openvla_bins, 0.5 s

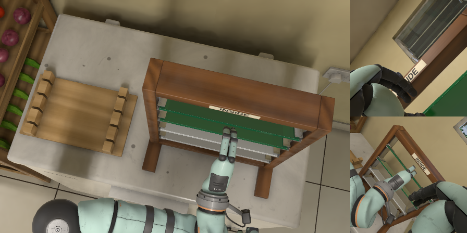R 109 241 633, -3 29 96, 8 -95 30, 81, tips 13 -10 103, 18 89 104, 3 90 105. L 107 43 804, 15 -81 57, -4 57 82, 25, tips 13 -20 104, 20 -58 105, 6 -58 105. Base. Camera 2026, 2 -29 -96

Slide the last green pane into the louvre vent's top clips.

128 128 128 128 128 128 255 128 128 128 128 128 128 128 128 128 117 172 105 128 128 128 127 128 134 128 128 122 128 128 122 128 128 128 128
